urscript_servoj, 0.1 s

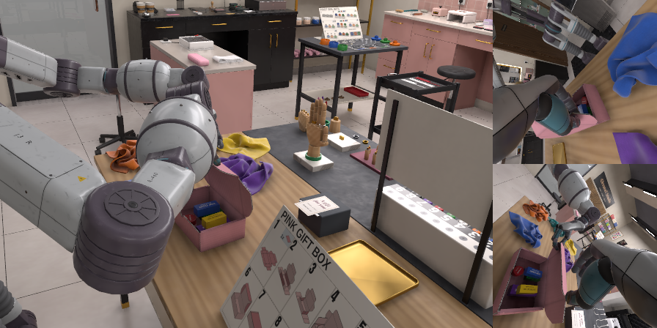R joints 62 55 -64 123 56 -47 -8, 608 -90 287, 41 3 -91, 33 92 18, 46, tips 21 25 153, 30 91 155, 6 91 155. L joints 58 40 -55 84 103 -88 -138, 655 137 164, 30 -49 -81, 92 36 12, 0, tips 20 -49 152, 28 -65 153, 7 -69 154. Torso joints 565. Base. Camera 165 -1106 794, 42 79 -44, 89 -46 3
servoj([1.0815, 0.9605, -1.1179, 2.1433, 0.9701, -0.8167, -0.1463]) # right
rq_move(157) # right
set_thumb([0.021, 0.025, 0.153]) # right
set_index([0.030, 0.091, 0.155]) # right
set_middle([0.006, 0.091, 0.155]) # right
servoj([1.0048, 0.6904, -0.9527, 1.4684, 1.7956, -1.5281, -2.4062]) # left
rq_move(255) # left
set_thumb([0.020, -0.049, 0.152]) # left
set_index([0.028, -0.065, 0.153]) # left
set_middle([0.007, -0.069, 0.154]) # left
set_torso([0.565])
set_base([0.000, 0.000, 0.0000])

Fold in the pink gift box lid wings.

servoj([1.1460, 0.9581, -1.1358, 2.0252, 1.3155, -0.8558, -0.5976]) # right
servoj([1.0007, 0.6911, -0.9524, 1.4698, 1.7960, -1.5242, -2.4067]) # left
set_thumb([0.028, -0.081, 0.137]) # left
set_index([0.029, -0.045, 0.143]) # left
set_middle([0.007, -0.057, 0.148]) # left
set_torso([0.566])
